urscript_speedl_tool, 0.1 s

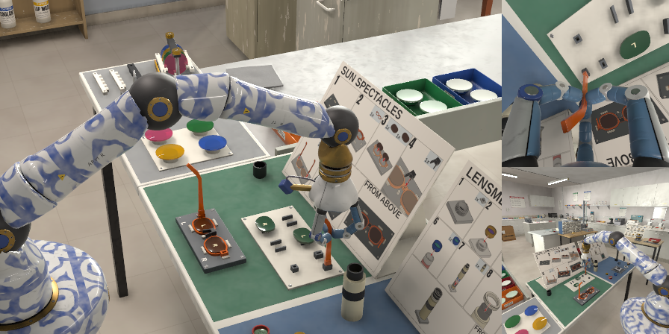R 146 951 1218, -1 100 0, 61 0 79, 5, tips 0 -13 129, 8 5 127, -8 4 127. Base. Camera 1033, -1 54 84, 100 1 0

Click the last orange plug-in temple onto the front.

speedl(in_tool([0.003, 0.001, 0.012, 0.00, 0.00, 0.00]), a=5)
rq_move(222)
set_thumb([0.000, 0.000, 0.000])
set_index([0.000, 0.000, 0.000])
set_middle([0.000, 0.000, 0.000])
set_base([0.000, 0.000, 0.00])
